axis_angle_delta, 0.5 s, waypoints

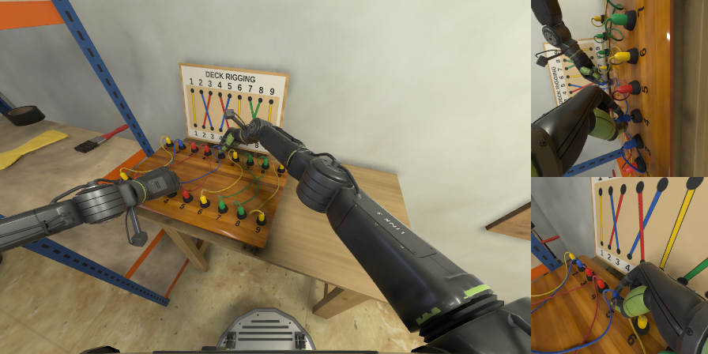R 676 179 93, -12 69 -71, 99 17 -1, 3, tips 16 35 124, 17 60 125, 7 45 63, -10 43 56, -22 42 51. L 472 312 93, 59 43 -68, -57 82 2, 3, tips 15 -34 124, 16 -59 125, 7 -45 62, -10 -43 56, -22 -42 51. Base. Head 0 46. Camera 102 3 521, 70 0 -72, 0 -100 0

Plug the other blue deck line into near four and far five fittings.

right position: -0.1 0.1 -0.5; rotation: -0.56 0.65 -0.51 1.0; gripper: 0.0; thumb: 0.1 2.7 -1.2; index: 0.4 -2.7 -1.3; middle: 0.0 0.0 0.0; ring: 0.0 -0.1 0.0; little: 0.0 0.0 0.0
left position: -0.1 0.2 -0.5; rotation: -0.06 0.91 0.42 0.3; gripper: 0.0; thumb: 0.4 -2.9 -1.3; index: 0.6 3.0 -1.4; middle: 0.0 0.0 0.0; ring: 0.0 0.0 0.0; little: 0.0 0.0 0.0
